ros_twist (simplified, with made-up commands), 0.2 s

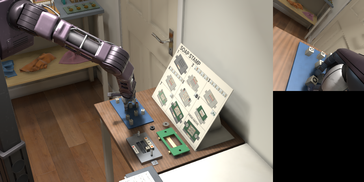R 412 -257 35, 1 1 -100, 74 67 2, 11, tips 13 23 104, 13 56 105, 5 37 62, -8 34 55, -18 32 50. Base. Camera -658 -1270 1140, 61 54 -57, 65 -76 -3

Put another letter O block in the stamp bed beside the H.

twist: {linear: {x: 0.000, y: 0.000, z: 0.000}, angular: {x: 0.00, y: 0.00, z: 0.00}}
gripper: {position: 0.010}
thumb: {thumb_x: 0.000, thumb_y: 0.000, thumb_z: 0.000}
index: {index_x: 0.000, index_y: 0.000, index_z: 0.000}
middle: {middle_x: 0.000, middle_y: 0.000, middle_z: 0.000}
ring: {ring_x: 0.000, ring_y: 0.000, ring_z: 0.000}
little: {little_x: 0.000, little_y: 0.000, little_z: 0.000}
cmd_vel: {linear: {x: 0.000, y: 0.000}, angular: {z: 0.00}}
